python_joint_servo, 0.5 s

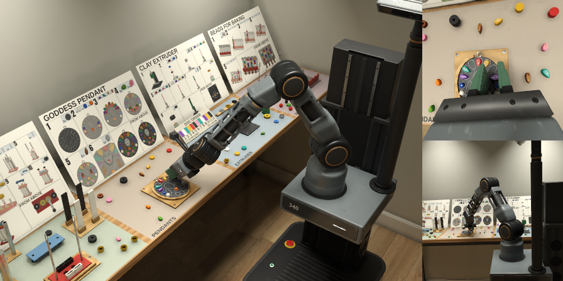R joints 42 26 112 -81 28 -69, 387 -413 831, 8 -70 -71, -99 -12 0, 21. Torso joints 359. Base. Camera 1399 518 1879, -66 -50 -56, -60 80 0
arm.servo_j([0.733, 0.447, 1.962, -1.406, 0.493, -1.204])
arm.gripper.move(0.021)
torso.move(0.359)
base.move(0.000, 0.000, 0.000)

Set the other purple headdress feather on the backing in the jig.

arm.servo_j([0.734, 0.473, 1.952, -1.414, 0.496, -1.186])
arm.gripper.move(0.019)
